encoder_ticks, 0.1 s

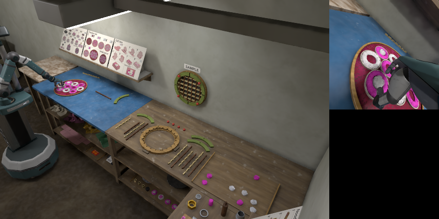R joints -88 29 118 -5 0, 62 534 30, 0 0 -100, 4 100 0, 30, tips 16 16 108, 16 77 108, 6 44 65. Torso joints 514. Base. Camera 2395 -581 1393, -49 64 -59, 80 61 -1
1045,2378,3395,1997,2051,30,16,16,108,16,77,108,6,44,65,514,0,0,2048

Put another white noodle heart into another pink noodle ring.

1054,2336,3394,2039,2049,31,15,14,107,15,79,107,6,44,72,514,0,0,2048
